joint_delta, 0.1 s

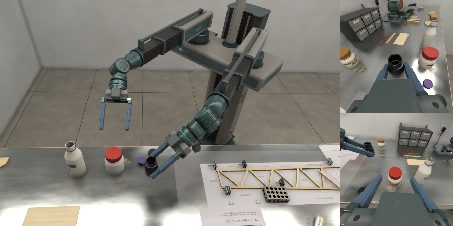R joints -6 122 124 47 -44 -57, 850 42 138, 65 59 -47, 67 -74 0, 80. L joints 13 126 131 39 -45 -49, 881 253 121, 79 -27 -55, -33 -95 -1, 43. Torso joints 758. Camera 1209 564 772, -59 -45 -67, -65 75 6

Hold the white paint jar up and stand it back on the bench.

R500500500496499503500 L500500500498499501490 T474
